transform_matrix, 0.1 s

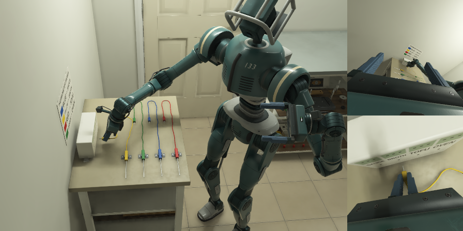R 617 -312 45, 37 -25 -90, -55 -83 1, 12. L 354 337 461, 72 -69 -7, -64 -69 34, 110. Base. Camera 1094 806 1144, -48 -61 -63, -80 60 3
right matrix: 0.750 -0.551 0.365 0.617 -0.493 -0.834 -0.247 -0.312 0.441 0.005 -0.898 0.045; gripper: 0.012
left matrix: 0.281 -0.637 0.718 0.354 0.197 -0.694 -0.693 0.337 0.939 0.337 -0.069 0.461; gripper: 0.110
base: 0.000 0.000 0.000

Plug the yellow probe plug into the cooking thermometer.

right matrix: 0.757 -0.544 0.362 0.620 -0.489 -0.839 -0.238 -0.312 0.433 0.003 -0.901 0.046; gripper: 0.000
